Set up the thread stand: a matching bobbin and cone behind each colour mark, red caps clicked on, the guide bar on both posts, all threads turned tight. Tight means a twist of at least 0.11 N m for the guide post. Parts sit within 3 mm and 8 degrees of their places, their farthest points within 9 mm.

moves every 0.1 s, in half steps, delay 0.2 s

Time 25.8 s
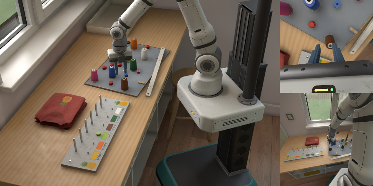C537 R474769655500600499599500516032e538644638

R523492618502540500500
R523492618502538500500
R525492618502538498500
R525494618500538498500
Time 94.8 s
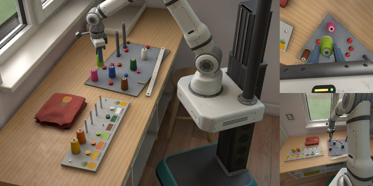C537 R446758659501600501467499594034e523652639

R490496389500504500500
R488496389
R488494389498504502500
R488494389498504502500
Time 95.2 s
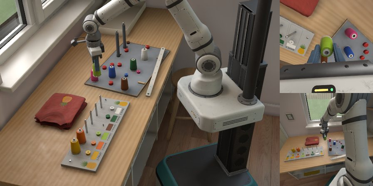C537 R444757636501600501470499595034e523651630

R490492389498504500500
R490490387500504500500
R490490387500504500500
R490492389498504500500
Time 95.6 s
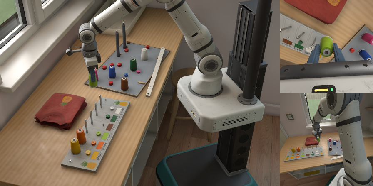C537 R441756613500600500472500596034e522652621

R490494389498504500500
R492498389498504500500
R492504389500504500500
R494512397500504500500
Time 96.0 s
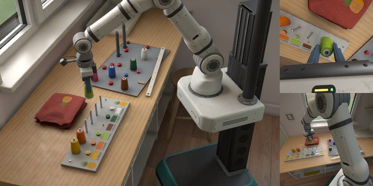C537 R439754590501600500475500597034e519655611

R497520408
R499524430498502500500
R502522452
R500512476
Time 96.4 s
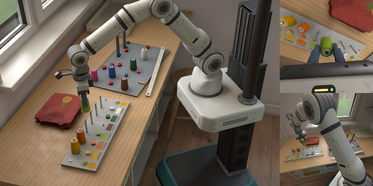C537 R438757569501600501477499597034e515660602

R501504492
hold
hold
hold
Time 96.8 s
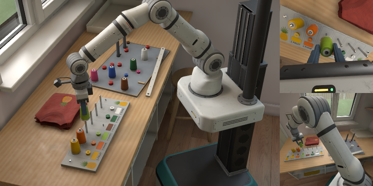C537 R438760565501600500478500597034e514662600

hold
R500506500502500502500
R498514500
R500518498
R500522500
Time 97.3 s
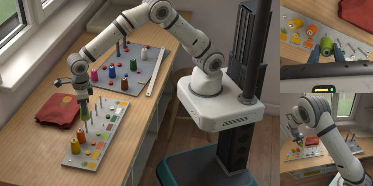C537 R438761565500600501478499598034e514662600

R500540500
R500560500
R500570500
R500564500
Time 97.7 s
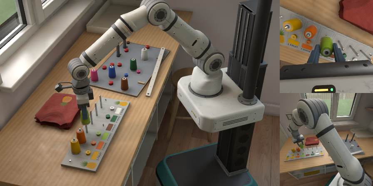C537 R438769564500600501478499598034e511665598

R502548500
R502532500
R502514500
hold
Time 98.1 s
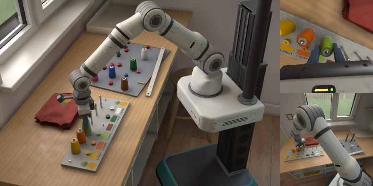C537 R438780564500600501478499598034e508669597

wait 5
R500498500500500500511
hold
hold
hold
hold
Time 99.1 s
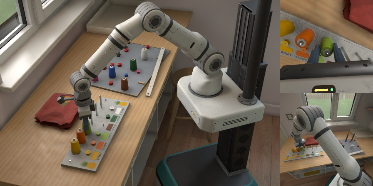C537 R438781564500600501478499597041e508669597

hold
R502484500
R504458500498502500500
R515434509498508500500
R530424526500512500500
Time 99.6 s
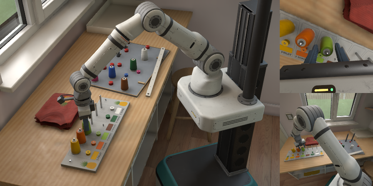C537 R438779564500600501478499598045e509667597

R544436549500516500500
R549462576500518500500
R547488596500518500500
R544500606500516500500
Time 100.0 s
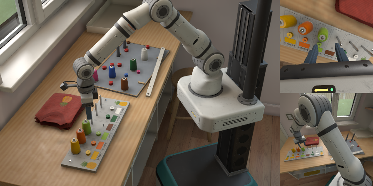C537 R445765571500600500487500599045e519657605

R542504605500516500500
R542506605500516498500
R542508605502518498500
R544508606502518500500
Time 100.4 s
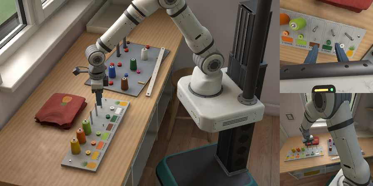C537 R454765593499600500499500600045e527650615

R544506604502516500500
R544506604500516500500
R542508603500516500500
R542510605502516500500
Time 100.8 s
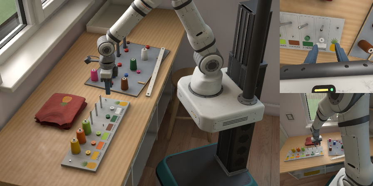C537 R463767614500600500511500599045e533646624

R541512601502516498500
R539516593502516498500
R532518579500512500500
R524518560500508500500
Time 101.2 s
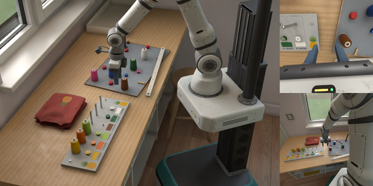C537 R472769636500600500523500597045e537644632

R515516537
hold
hold
R500498500
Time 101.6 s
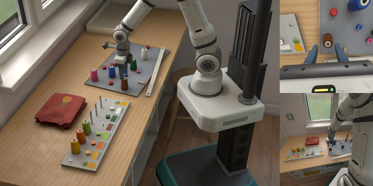C537 R476773647500600500527500596045e537644635

hold
R500508500
R498524500
R498536502
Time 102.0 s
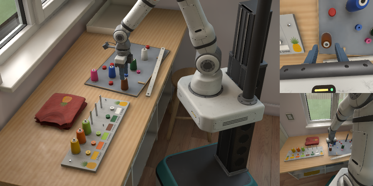C537 R476773647500600500527500596045e537644635

R500540502
R502536500
R502528500
R500518500
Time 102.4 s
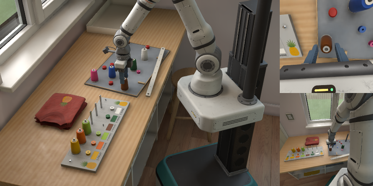C537 R476780647500600500527500596045e531647636

hold
hold
R498498500502500500484
hold
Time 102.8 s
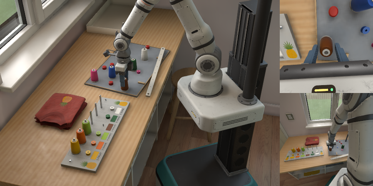C537 R476783647500600500527500596045e529648637

R500500500
hold
hold
hold
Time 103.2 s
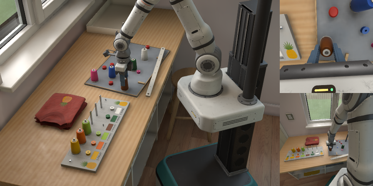C537 R476783647500600501527499596033e529648636

hold
R500500500500500500495
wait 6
R500502500
hold
hold
R498474496498500500500
R495446486
R487430463
R478434438
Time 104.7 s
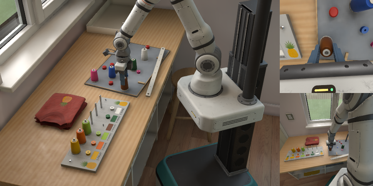C537 R476778646500600500528500596033e533646635

R468448417
R465460407
R465464403
R465462405
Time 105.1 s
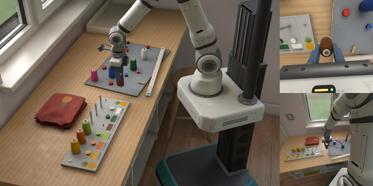C537 R470766630500600501527499596033e538644629

R465462405
R461464405
R457470405
R455474406
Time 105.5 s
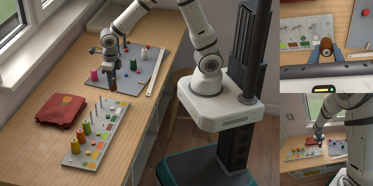C537 R463759610500600501527499596033e536645622

R449484408498498502500
R444492412
R444506420
R447516430
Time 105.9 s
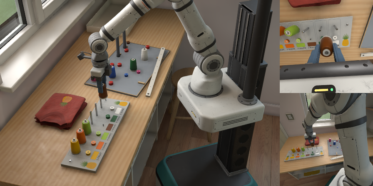C537 R452755591500600500527500596033e529649614

R458522447
R471520464
R485512483
hold
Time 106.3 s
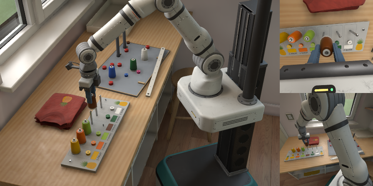C537 R443759580500600500527500596033e520655608

hold
hold
hold
R498504500502500498500
R496508500
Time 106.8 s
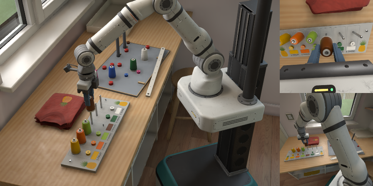C537 R443760579500600500527500596033e519656608

R496510500502500498500
R498510500
R500514500
R500522500
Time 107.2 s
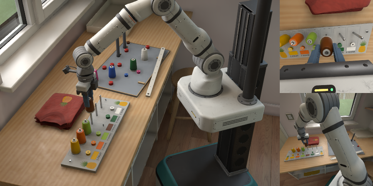C537 R442761579501600501527499596033e517657607

R502540502
R502558500
R500568500
R500566500
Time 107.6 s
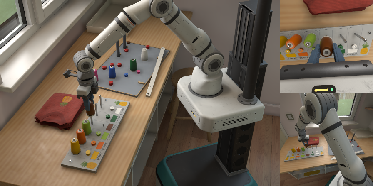C537 R442769579501600501527499596033e514660606

R502550500
R502530500
R500514500
hold
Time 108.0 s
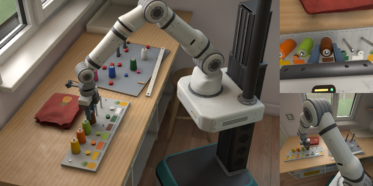C537 R442780579501600501527499596033e510664604

hold
R500500500500500500512
hold
hold
hold
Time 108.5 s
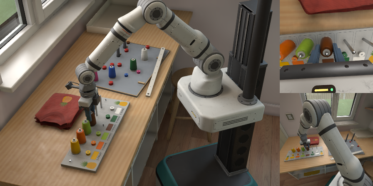C537 R442781579501600501527499596034e510664604

hold
hold
R500494500
R500470500
R504442504
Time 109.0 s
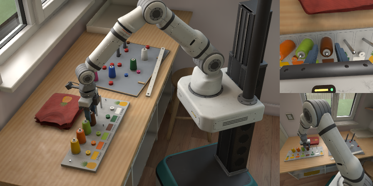C537 R442781579501600501527499596045e510664604

R512422523498500502500
R523422548
R534446579
R541476599
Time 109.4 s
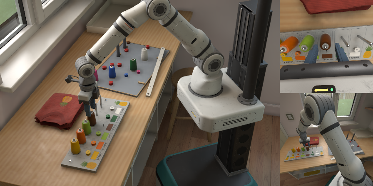C537 R444769582500600500526500596045e518657609

R544496610
R544502612
R544506612
R544506612
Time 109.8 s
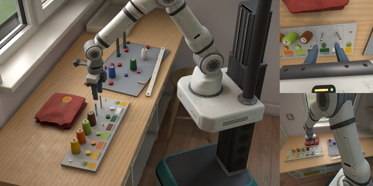C537 R452764602500600500527500596045e526650619

R544506612
R544506610
R544508610
R544506612502502498500
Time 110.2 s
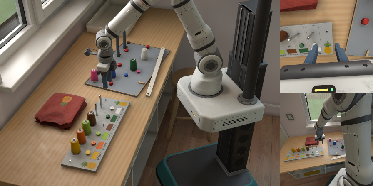C537 R461765625500600499527501596045e533646628

R544504612
R542504611
R542506611502500500500
R542506611
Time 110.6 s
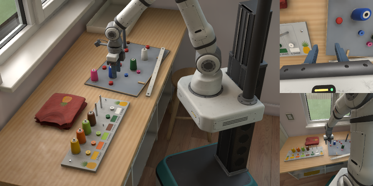C537 R470767648500600500527500596045e537644636

R544508612
R542510611
R538514607
R535518597
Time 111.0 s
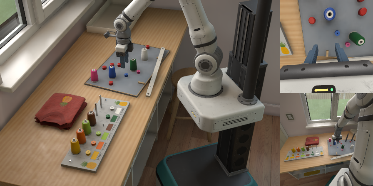C537 R479768671500600500527500596045e540645645

R528520576
R520518554
R510512529
hold
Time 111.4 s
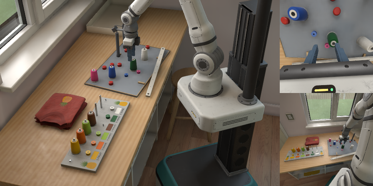C537 R486772689500600500527500596045e539647653

hold
hold
hold
R498514500
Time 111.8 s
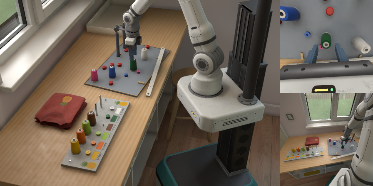C537 R487773691500600500527500596045e539647653

R498530500
R498540500
R500538500
R502530498
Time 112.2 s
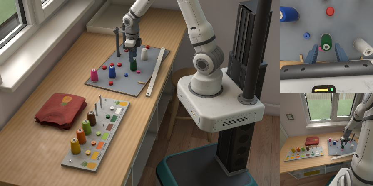C537 R486778691500600500527500596045e536649655

R500522498
R500512500
hold
hold
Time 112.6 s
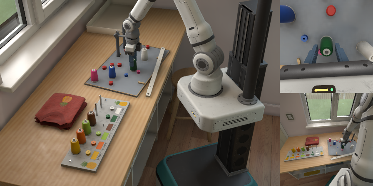C537 R486783691500600500527500596045e533651657

R500498500498500500485
R500500500
R500500500500500500500
hold
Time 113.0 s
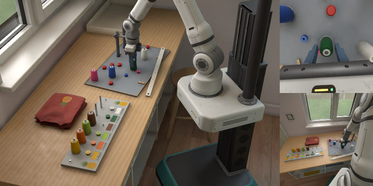C537 R486783691500600500527500596042e533651658

hold
R500500500500500500494
R500500500500500500494
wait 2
R498470494500502500500
R493442483500506500500
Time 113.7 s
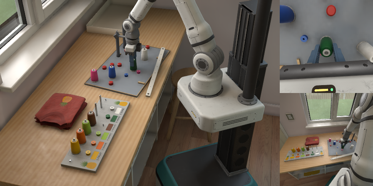C537 R486783691500600500527500596033e533651658

R481430456500508500500
R467440431500510500500
R458460411500512500500
R457474401500512500500
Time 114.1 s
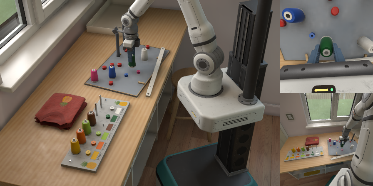C537 R483771683500600500532500595033e539646649

R457480399498512500500
R457478399498512502500
R460476397498512502500
R460474397500512502500
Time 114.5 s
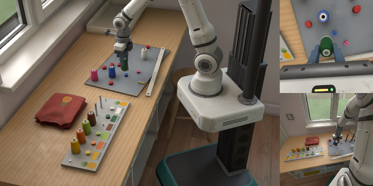C537 R474766662500600500541499591033e539644640

R458476397500512500500
R458478397498512500500
R458480397498510500500
R458480397498510500500
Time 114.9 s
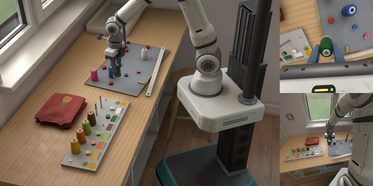C537 R466761641500600501548499587033e538644632

R458478397498512500500
R458478397498512502500
R458482397500512502500
R460488397500512500500
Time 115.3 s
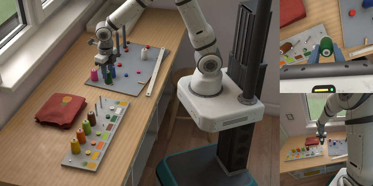C537 R457756620500600500555500583033e534646625

R461504403498512500500
R464516415498510500500
R473524434
R481522454
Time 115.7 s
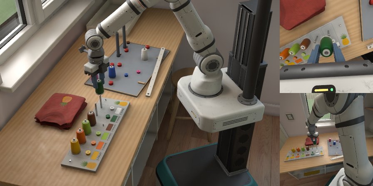C537 R449756600500600500562499578033e526650617

R492514477
hold
hold
hold
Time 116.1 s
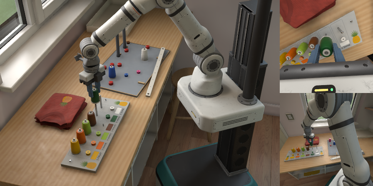C537 R447760593500600500562500578033e523652614

R500500500
hold
R498508498
R498514498
R498520500
R500524500
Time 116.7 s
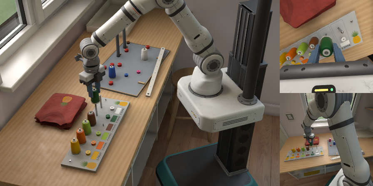C537 R446761593500600500562500578033e522653614

R502540500
R500558500
R500568500
R500566500
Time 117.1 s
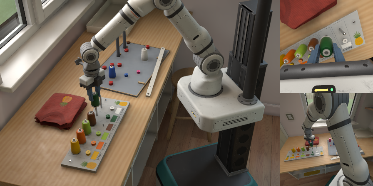C537 R446768593500600500562500578033e518655613

R502550500
R502532500
hold
R500504500
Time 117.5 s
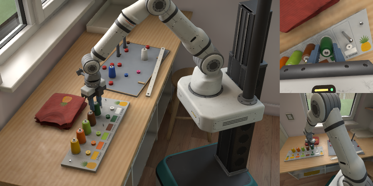C537 R446780593500600500562500578033e513660611

hold
R500500500
R500500500500502500512
hold
hold
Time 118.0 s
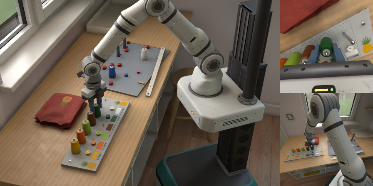C537 R446781593500600500563500578033e513660611

hold
hold
hold
R500494500
R500472502498498500500
